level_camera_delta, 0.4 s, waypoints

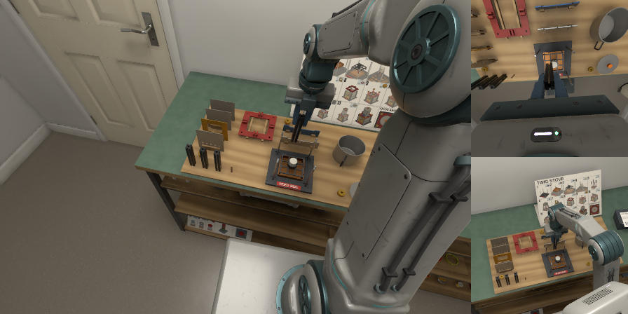R 184 474 466, 0 100 1, 97 0 -23, 18. Camera 709, 0 81 58, 100 0 0

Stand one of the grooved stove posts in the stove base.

R573491511500500500494
